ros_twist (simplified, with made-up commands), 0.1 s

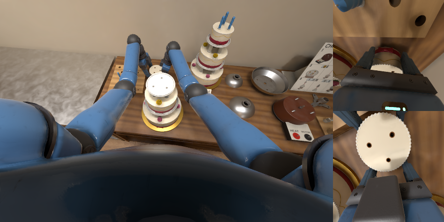R 682 93 53, 4 28 -96, 99 -14 0, 73. L 695 197 58, -3 -29 -96, 99 -13 0, 73. Base. Camera 92 7 682, 42 5 -90, 11 -99 0

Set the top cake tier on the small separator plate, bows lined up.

right_twist: {linear: {x: -0.039, y: -0.020, z: 0.017}, angular: {x: -0.03, y: -0.02, z: 0.59}}
right_gripper: {position: 0.072}
left_twist: {linear: {x: -0.082, y: -0.013, z: 0.010}, angular: {x: 0.01, y: 0.05, z: 0.61}}
left_gripper: {position: 0.072}
cmd_vel: {linear: {x: 0.000, y: 0.000}, angular: {z: 0.00}}
